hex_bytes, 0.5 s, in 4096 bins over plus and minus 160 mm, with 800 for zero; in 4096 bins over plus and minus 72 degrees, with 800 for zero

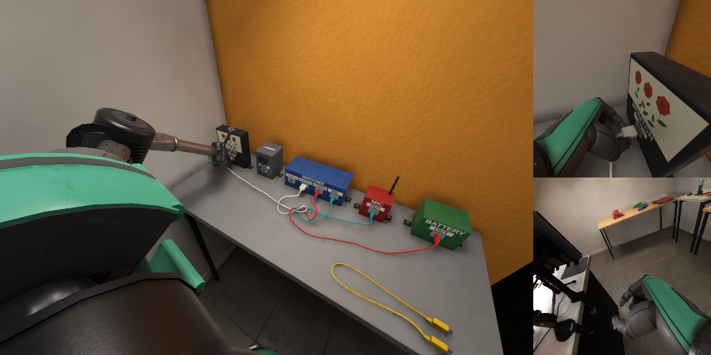R 696 313 67, 62 63 47, 50 15 -86, 10, tips 15 29 124, 15 65 125, 7 44 74, -10 40 66, -21 39 60. L -199 507 748, 32 80 51, 84 2 -55, 5, tips 15 -33 123, 15 -61 125, 6 -45 63, -10 -43 56, -22 -42 51. Base. Head 43 38. Camera 553, -2 64 77, 100 3 0

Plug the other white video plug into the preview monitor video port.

800800800800800800E4880080080080080080080080080080080080080080080081D80B81E80E7FC7F3FFF800800800800800800800800800800800800800800800800800800800800
